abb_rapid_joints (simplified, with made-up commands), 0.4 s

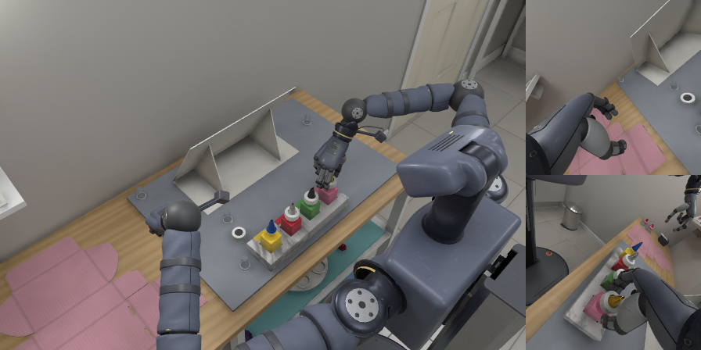R joints 101 56 -105 112 123 -58 -54, 431 -149 992, 0 -1 -100, -15 99 -1, 46, tips 15 17 124, 23 77 125, 6 77 125, -10 40 66, -22 39 59. L joints 102 79 -82 117 81 -75 33, 493 348 1113, 1 0 -100, -100 10 -1, 48, tips 15 -15 125, 24 -78 126, 6 -78 125, -10 -41 66, -21 -39 59. Torso joints 694. Base. Camera -85 600 1985, 50 -45 -74, -67 -74 1
T_ROB_R: MoveAbsJ [100.9,56.2,-104.8,112.0,122.5,-57.6,-54.0], v10, fine, tool0;
T_ROB_R: g_MoveTo 45.8;
T_ROB_R: Set_thumb [15.4,16.5,124.2];
T_ROB_R: Set_index [23.4,77.3,125.2];
T_ROB_R: Set_middle [6.4,77.4,124.9];
T_ROB_R: Set_ring [-10.1,40.3,66.1];
T_ROB_R: Set_little [-21.5,38.8,59.4];
T_ROB_L: MoveAbsJ [102.1,79.4,-81.9,116.7,81.2,-75.2,33.2], v10, fine, tool0;
T_ROB_L: g_MoveTo 47.7;
T_ROB_L: Set_thumb [15.3,-15.3,124.6];
T_ROB_L: Set_index [23.6,-77.9,125.6];
T_ROB_L: Set_middle [6.3,-78.0,125.5];
T_ROB_L: Set_ring [-9.6,-40.7,65.7];
T_ROB_L: Set_little [-21.1,-39.0,59.3];
Set_torso [694.3];
Set_base [0.0,0.0,0.0];

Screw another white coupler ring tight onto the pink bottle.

T_ROB_R: MoveAbsJ [96.9,44.6,-100.0,98.5,131.2,-82.1,-88.9], v150, fine, tool0;
T_ROB_R: g_MoveTo 46.0;
T_ROB_R: Set_thumb [15.3,16.8,124.3];
T_ROB_R: Set_index [23.4,77.5,125.2];
T_ROB_R: Set_middle [6.4,77.8,124.8];
T_ROB_R: Set_ring [-10.1,40.4,66.2];
T_ROB_R: Set_little [-21.3,38.8,59.4];
T_ROB_L: MoveAbsJ [102.5,79.2,-81.7,116.6,81.4,-75.6,33.2], v10, fine, tool0;
T_ROB_L: g_MoveTo 47.5;
T_ROB_L: Set_thumb [15.1,-15.1,124.6];
T_ROB_L: Set_index [23.6,-77.7,125.6];
T_ROB_L: Set_middle [6.4,-78.6,125.6];
T_ROB_L: Set_ring [-9.6,-40.8,65.8];
T_ROB_L: Set_little [-20.9,-38.9,59.3];
Set_torso [691.6];
